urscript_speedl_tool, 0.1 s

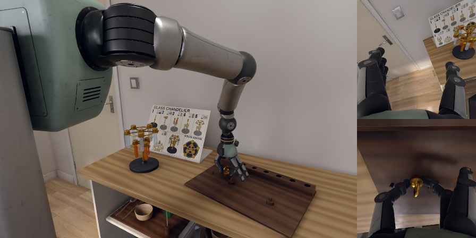R 207 506 889, 0 100 -1, 77 -1 -64, 24, tips 0 -22 144, 23 92 138, 0 20 147, -23 92 138. L -612 127 1000, 49 38 79, 65 43 -62, 126, tips 0 76 145, 23 -74 147, 0 -74 147, -23 -74 147. Base. Camera 1345, -1 26 96, 100 3 0

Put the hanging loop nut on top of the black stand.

speedl(in_tool([-0.030, -0.089, -0.190, 0.00, 0.00, -0.45]), a=5) # right
rq_move(236) # right
set_thumb([0.000, 0.000, 0.000]) # right
set_index([0.000, -0.017, 0.002]) # right
set_middle([0.000, 0.000, 0.000]) # right
set_ring([0.000, -0.018, 0.011]) # right
speedl(in_tool([0.003, 0.002, 0.002, 0.00, 0.00, 0.00]), a=5) # left
rq_move(0) # left
set_thumb([0.000, 0.000, 0.000]) # left
set_index([0.000, 0.000, 0.000]) # left
set_middle([0.000, 0.000, 0.000]) # left
set_ring([0.000, 0.000, 0.000]) # left
set_base([0.000, 0.000, 0.00])
